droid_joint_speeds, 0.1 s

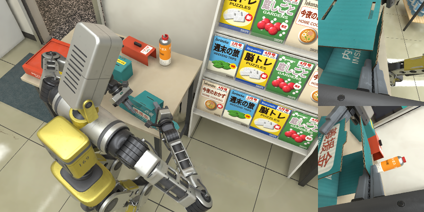R joints 15 58 -48 133 -135 10 -76, 366 -47 109, 50 85 -15, 25 2 97, 1. L joints 55 60 -81 132 -98 38 -25, 306 46 50, 4 -77 -64, -100 -6 0, 1. Torso joints 355. Base. Camera -218 -579 1146, 45 40 -80, 64 -77 -2

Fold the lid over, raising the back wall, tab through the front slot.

[-0.33, -0.03, 0.04, -0.04, -0.31, -0.37, -0.27, 0.98, 0.00, 0.00, 0.00, 0.00, 0.00, 0.00, -0.01, 0.97, 0.001, 0.000, 0.000, 0.00]
